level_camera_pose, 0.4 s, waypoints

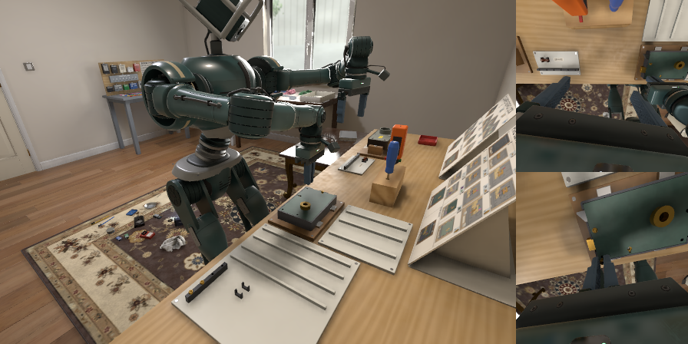R 153 386 769, -1 100 0, -61 0 -79, 8. L 307 209 883, -1 100 1, -77 0 -64, 110. Base. Camera 454, -1 42 91, 100 3 0
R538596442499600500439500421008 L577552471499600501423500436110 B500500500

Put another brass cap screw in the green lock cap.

R538599442499600500439500421000
